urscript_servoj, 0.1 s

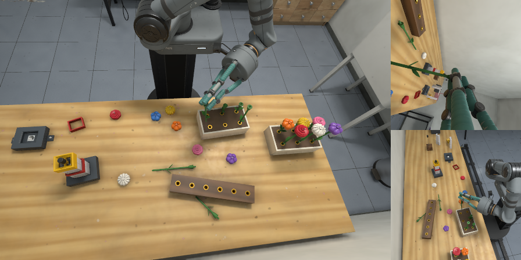R joints 26 -107 43 111 -90 115 -26, 462 76 240, 69 -69 -21, 68 51 53, 17. Torso joints 712. Base. Camera 764 -32 730, -40 12 -91, 10 99 9
servoj([0.4573, -1.8670, 0.7516, 1.9351, -1.5786, 2.0044, -0.4539])
rq_move(222)
set_torso([0.712])
set_base([0.000, 0.000, 0.0000])

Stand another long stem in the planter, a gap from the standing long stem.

servoj([0.3053, -1.7670, 0.8973, 1.8664, -1.6498, 2.1461, -0.4966])
rq_move(229)
